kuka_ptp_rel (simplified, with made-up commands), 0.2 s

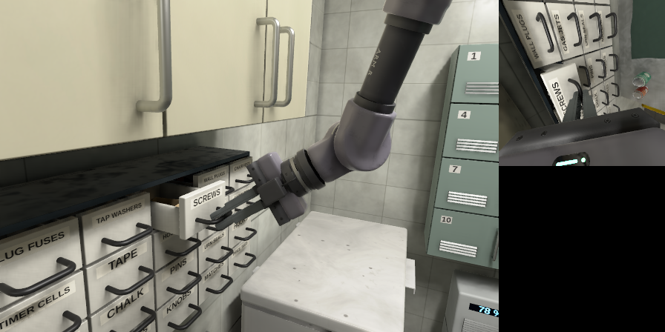R joints 36 32 127 109 50 -75, 536 -181 1382, 82 12 -56, -57 3 -82, 8. Torso joints 539. Camera 290 292 1594, 37 -90 -21, -92 -39 3

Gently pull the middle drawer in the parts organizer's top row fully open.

PTP_REL {A1 1.99, A2 -1.49, A3 3.69, A4 -0.82, A5 2.02, A6 -2.84}
GRIP(0.4)
